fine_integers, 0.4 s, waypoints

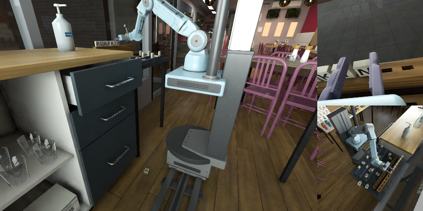R 793 -180 952, 98 1 -20, 1 -100 1, 37. Base. Camera -127 988 982, 37 -83 -42, -91 -42 3
79262,-18041,95152,-24351,-165,-19826,3681,0,0,0

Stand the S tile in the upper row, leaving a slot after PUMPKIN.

78950,-17953,95745,-24356,-167,-19812,3681,0,-3,-1
